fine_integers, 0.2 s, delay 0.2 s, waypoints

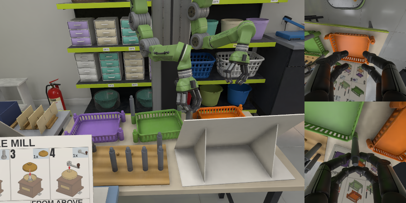R 535 8 146, 31 15 -94, -44 90 0, 15, tips 18 -15 145, 18 16 145, -18 5 141, -18 -5 141. L 357 271 194, 29 -19 -94, 0 98 -19, 34, tips 18 25 147, 18 -25 147, -18 -25 147, -18 25 147. Base. Camera 1258 -190 613, -87 3 -50, 5 100 -3
53518,850,14557,-6257,27246,1091,1472,1775,-1482,14542,1842,1589,14546,-1842,474,14112,-1842,-485,14122,35679,27091,19433,-397,28323,-2772,3393,1842,2532,14684,1842,-2461,14666,-1842,-2461,14666,-1842,2465,14665,0,0,0

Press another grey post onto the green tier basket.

53662,837,13995,-6104,27246,1091,1805,1773,-1603,14552,1842,1714,14569,-1842,594,14133,-1842,-605,14144,35655,27070,19462,-308,28339,-2802,3459,1842,2601,14682,1842,-2406,14597,-1842,-2406,14597,-1842,2409,14596,51,-82,-7
